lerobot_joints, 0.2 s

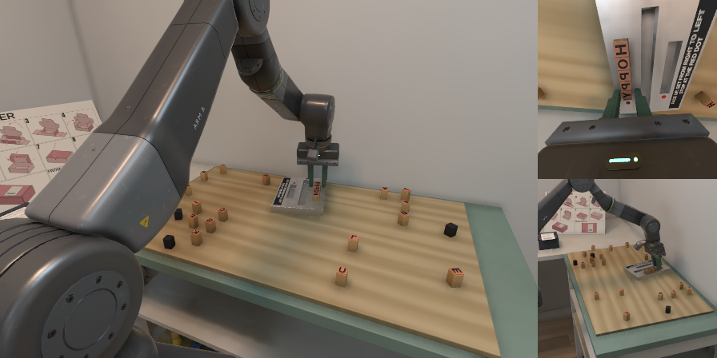R joints 12 61 57 3 50 167, 728 -195 50, 21 0 -98, 1 100 0, 25. Torso joints 497. Camera -87 -232 423, 89 20 -41, 20 -98 -4
{"j1.pos": 11.7, "j2.pos": 61.5, "j3.pos": 56.5, "j4.pos": 3.1, "j5.pos": 50.2, "j6.pos": 167.0, "grip.pos": 23, "t1.pos": 496.5}

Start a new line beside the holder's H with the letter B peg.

{"j1.pos": 11.7, "j2.pos": 61.3, "j3.pos": 56.5, "j4.pos": 3.1, "j5.pos": 50.4, "j6.pos": 167.0, "grip.pos": 23, "t1.pos": 496.6}
